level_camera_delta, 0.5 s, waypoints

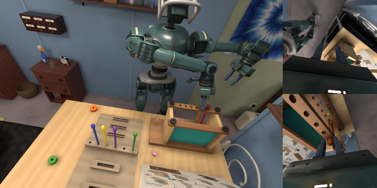R 382 500 462, 17 93 -33, 48 22 85, 26. L 561 425 605, -20 98 -4, 22 1 -97, 39. Base. Camera 719, 6 69 72, 100 -9 0

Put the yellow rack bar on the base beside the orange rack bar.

R500465505501500499501 L500500500 B500500500
